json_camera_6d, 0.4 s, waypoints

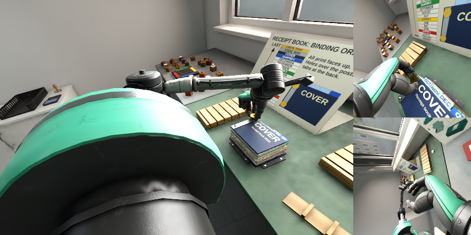R 375 98 -54, -59 -60 55, 66 4 75, 19, tips 15 30 124, 24 64 125, 6 64 125, -10 40 66, -22 39 59. L 290 -8 607, 18 78 60, 1 61 -80, 16, tips 16 -31 124, 24 -62 125, 5 -62 125, -10 -41 63, -21 -39 56. Base. Head 73 34. Camera 1250, -18 -78 -60
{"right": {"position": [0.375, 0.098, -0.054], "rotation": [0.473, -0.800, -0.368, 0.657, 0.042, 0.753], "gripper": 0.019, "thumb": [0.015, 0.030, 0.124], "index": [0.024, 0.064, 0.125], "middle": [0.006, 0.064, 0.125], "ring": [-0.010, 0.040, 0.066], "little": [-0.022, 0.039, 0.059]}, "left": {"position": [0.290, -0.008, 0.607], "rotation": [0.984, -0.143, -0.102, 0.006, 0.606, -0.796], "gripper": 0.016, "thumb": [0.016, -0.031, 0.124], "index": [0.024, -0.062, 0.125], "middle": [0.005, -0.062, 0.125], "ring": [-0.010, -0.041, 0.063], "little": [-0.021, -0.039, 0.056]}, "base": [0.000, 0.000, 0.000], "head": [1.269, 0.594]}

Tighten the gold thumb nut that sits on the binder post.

{"right": {"position": [0.375, 0.098, -0.054], "rotation": [0.473, -0.801, -0.369, 0.657, 0.041, 0.753], "gripper": 0.019, "thumb": [0.015, 0.030, 0.124], "index": [0.024, 0.064, 0.125], "middle": [0.006, 0.063, 0.125], "ring": [-0.010, 0.040, 0.066], "little": [-0.021, 0.039, 0.059]}, "left": {"position": [0.286, -0.009, 0.610], "rotation": [0.694, 0.334, -0.638, -0.699, 0.526, -0.484], "gripper": 0.002, "thumb": [0.016, -0.042, 0.120], "index": [0.023, -0.056, 0.123], "middle": [0.006, -0.056, 0.123], "ring": [-0.010, -0.041, 0.059], "little": [-0.021, -0.040, 0.053]}, "base": [0.000, 0.000, -0.001], "head": [1.266, 0.595]}
